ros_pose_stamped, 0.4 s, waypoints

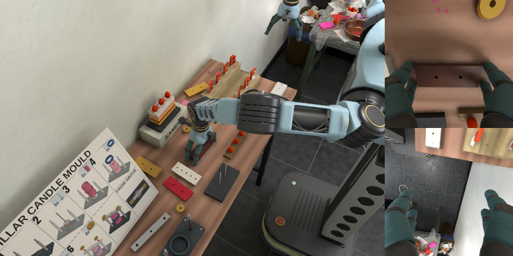R 401 -299 196, 0 0 -100, 100 9 0, 112, tips 19 -66 131, 19 66 131, -19 66 131, -19 -66 131. L 507 262 12, 0 0 -100, -12 -99 0, 112, tips 19 64 131, 19 -64 130, -19 -65 130, -19 65 130. Base. Camera 194 862 974, 31 -54 -78, -89 -46 -3
right_pose: {position: {x: 0.4008, y: -0.2990, z: 0.1965}, orientation: {x: -0.676, y: -0.737, z: -0.001, w: 0.000}}
right_gripper: {position: 0.1117}
right_thumb: {thumb_x: 0.0186, thumb_y: -0.0659, thumb_z: 0.1312}
right_index: {index_x: 0.0186, index_y: 0.0657, index_z: 0.1312}
right_middle: {middle_x: -0.0186, middle_y: 0.0657, middle_z: 0.1312}
right_ring: {ring_x: -0.0186, ring_y: -0.0657, ring_z: 0.1312}
left_pose: {position: {x: 0.5067, y: 0.2623, z: 0.0117}, orientation: {x: -0.998, y: 0.062, z: -0.002, w: 0.000}}
left_gripper: {position: 0.1117}
left_thumb: {thumb_x: 0.0186, thumb_y: 0.0635, thumb_z: 0.1305}
left_index: {index_x: 0.0186, index_y: -0.0643, index_z: 0.1304}
left_middle: {middle_x: -0.0186, middle_y: -0.0646, middle_z: 0.1303}
left_ring: {ring_x: -0.0186, ring_y: 0.0647, ring_z: 0.1303}
base: {forward: 0.0000, left: 0.0000, turn_left: 0.000}

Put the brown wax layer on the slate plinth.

right_pose: {position: {x: 0.4011, y: -0.2986, z: 0.1966}, orientation: {x: -0.676, y: -0.737, z: -0.001, w: 0.000}}
left_pose: {position: {x: 0.5073, y: 0.2632, z: 0.0139}, orientation: {x: -0.998, y: 0.062, z: 0.002, w: -0.001}}
left_gripper: {position: 0.0895}
left_thumb: {thumb_x: 0.0186, thumb_y: 0.0561, thumb_z: 0.1322}
left_index: {index_x: 0.0186, index_y: -0.0552, index_z: 0.1325}
left_middle: {middle_x: -0.0186, middle_y: -0.0550, middle_z: 0.1324}
left_ring: {ring_x: -0.0186, ring_y: 0.0551, ring_z: 0.1324}
